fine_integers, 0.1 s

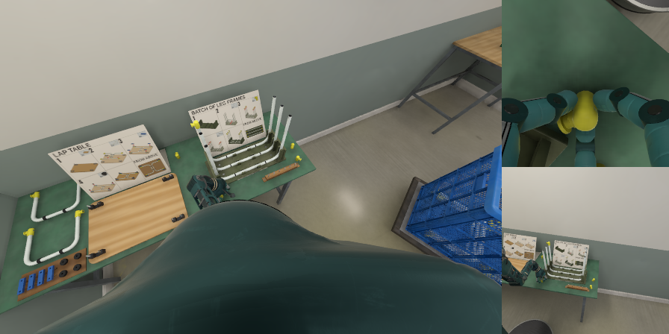R 438 87 21, 0 0 -100, -33 94 0, 16, tips 0 -17 152, 15 8 152, -13 7 152. Base. Camera 95 -13 899, 48 -10 -87, -20 -98 0
43838,8731,2101,5264,-30968,33,1574,0,-1707,15186,1464,845,15220,-1259,727,15205,0,0,0

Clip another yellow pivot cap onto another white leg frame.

43849,8746,2127,5265,-30969,33,74,0,236,14093,-1040,-599,13429,1341,-794,13305,0,0,0
